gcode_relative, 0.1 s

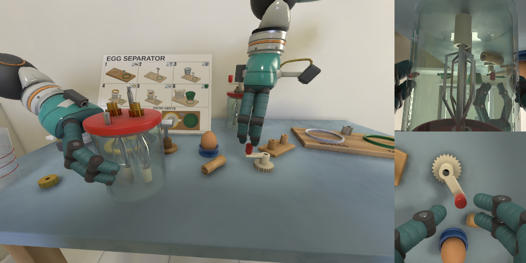R 453 -151 80, -5 4 -100, -82 56 6, 28, tips 0 -23 145, 12 22 147, -12 22 147. L 423 83 70, -26 -82 -51, 95 -30 0, 98, tips 0 60 146, 12 -55 147, -12 -55 147. Base. Head -6 22. Camera 194 -10 197, 92 -10 -38, -11 -99 0

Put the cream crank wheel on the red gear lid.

T1 G91 G1 X0.1 Y0.0 Z-6.6 A0.0 B0.0 C0.0 S24.4
T1 M100 (thumb) 0.0 2.4 -0.5
T1 M100 (index) 0.0 -2.1 -0.5
T1 M100 (middle) 0.0 -1.8 -0.5
T2 G91 G1 X0.0 Y0.0 Z0.0 A0.0 B0.0 C0.0 S83.2
